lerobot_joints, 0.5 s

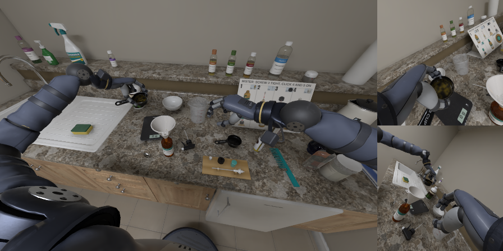R joints 85 42 -79 119 77 -29 13, 473 48 1219, 19 51 -84, 29 79 54, 30, tips 15 24 124, 24 69 125, 6 69 125, -10 41 66, -21 39 59. L joints 18 76 0 100 96 -59 6, 534 413 1187, 16 -37 -91, -97 13 -22, 57, tips 15 -10 124, 24 -83 125, 6 -82 125, -11 -43 56, -22 -42 51. Torso joints 802. Base. Head 19 45. Camera 127 27 1516, 67 23 -71, 33 -94 0
{"right_j1.pos": 84.5, "right_j2.pos": 42.2, "right_j3.pos": -79.1, "right_j4.pos": 118.7, "right_j5.pos": 77.4, "right_j6.pos": -29.1, "right_j7.pos": 13.0, "right_grip.pos": 31, "right_thumb_x.pos": 15.2, "right_thumb_y.pos": 24.2, "right_thumb_z.pos": 124.2, "right_index_x.pos": 23.8, "right_index_y.pos": 68.7, "right_index_z.pos": 125.1, "right_middle_x.pos": 6.3, "right_middle_y.pos": 69.3, "right_middle_z.pos": 125.3, "right_ring_x.pos": -10.1, "right_ring_y.pos": 40.6, "right_ring_z.pos": 65.9, "right_little_x.pos": -21.2, "right_little_y.pos": 39.4, "right_little_z.pos": 59.4, "left_j1.pos": 18.1, "left_j2.pos": 76.5, "left_j3.pos": -0.3, "left_j4.pos": 100.0, "left_j5.pos": 96.1, "left_j6.pos": -58.9, "left_j7.pos": 5.8, "left_grip.pos": 59, "left_thumb_x.pos": 15.3, "left_thumb_y.pos": -10.4, "left_thumb_z.pos": 124.3, "left_index_x.pos": 23.6, "left_index_y.pos": -82.7, "left_index_z.pos": 125.2, "left_middle_x.pos": 6.2, "left_middle_y.pos": -81.5, "left_middle_z.pos": 125.0, "left_ring_x.pos": -10.6, "left_ring_y.pos": -43.3, "left_ring_z.pos": 56.1, "left_little_x.pos": -22.2, "left_little_y.pos": -42.2, "left_little_z.pos": 51.2, "t1.pos": 801.7, "forward.pos": 0.0, "left.pos": 0.0, "turn_left.pos": 0.0, "pan.pos": 19.4, "tilt.pos": 44.9}

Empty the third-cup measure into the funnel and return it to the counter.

{"right_j1.pos": 84.6, "right_j2.pos": 42.2, "right_j3.pos": -79.1, "right_j4.pos": 118.7, "right_j5.pos": 77.4, "right_j6.pos": -29.1, "right_j7.pos": 13.0, "right_grip.pos": 31, "right_thumb_x.pos": 15.3, "right_thumb_y.pos": 24.0, "right_thumb_z.pos": 124.3, "right_index_x.pos": 23.8, "right_index_y.pos": 68.8, "right_index_z.pos": 125.1, "right_middle_x.pos": 5.8, "right_middle_y.pos": 68.7, "right_middle_z.pos": 125.2, "right_ring_x.pos": -10.1, "right_ring_y.pos": 40.5, "right_ring_z.pos": 66.0, "right_little_x.pos": -20.8, "right_little_y.pos": 39.5, "right_little_z.pos": 59.5, "left_j1.pos": 22.9, "left_j2.pos": 71.0, "left_j3.pos": -5.8, "left_j4.pos": 80.7, "left_j5.pos": 91.2, "left_j6.pos": -57.8, "left_j7.pos": 4.9, "left_grip.pos": 44, "left_thumb_x.pos": 16.3, "left_thumb_y.pos": -29.2, "left_thumb_z.pos": 122.3, "left_index_x.pos": 22.7, "left_index_y.pos": -74.8, "left_index_z.pos": 124.6, "left_middle_x.pos": 6.2, "left_middle_y.pos": -72.9, "left_middle_z.pos": 123.3, "left_ring_x.pos": -10.7, "left_ring_y.pos": -43.5, "left_ring_z.pos": 55.8, "left_little_x.pos": -21.5, "left_little_y.pos": -41.4, "left_little_z.pos": 51.9, "t1.pos": 801.7, "forward.pos": 0.0, "left.pos": 0.0, "turn_left.pos": 0.0, "pan.pos": 19.3, "tilt.pos": 44.9}
